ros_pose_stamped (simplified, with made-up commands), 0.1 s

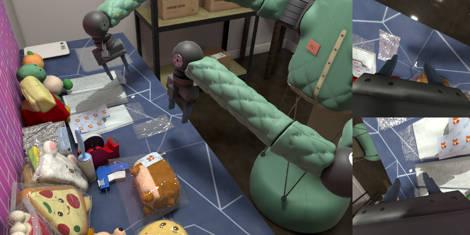R 878 -308 896, -27 2 -96, 96 -5 -27, 60. L 778 0 878, 10 -8 -99, -11 99 -9, 70. Camera 1140 713 1488, -35 -70 -62, -90 45 0
right_pose: {position: {x: 0.8785, y: -0.3075, z: 0.8960}, orientation: {x: -0.717, y: -0.683, z: 0.094, w: 0.101}}
right_gripper: {position: 0.0596}
left_pose: {position: {x: 0.7784, y: -0.0002, z: 0.8776}, orientation: {x: -0.056, y: 0.996, z: -0.043, w: 0.048}}
left_gripper: {position: 0.0696}

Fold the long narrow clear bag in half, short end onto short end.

right_pose: {position: {x: 0.8780, y: -0.3077, z: 0.8965}, orientation: {x: -0.718, y: -0.683, z: 0.094, w: 0.101}}
left_pose: {position: {x: 0.7847, y: -0.0080, z: 0.8742}, orientation: {x: -0.052, y: 0.997, z: -0.039, w: 0.049}}
left_gripper: {position: 0.0666}
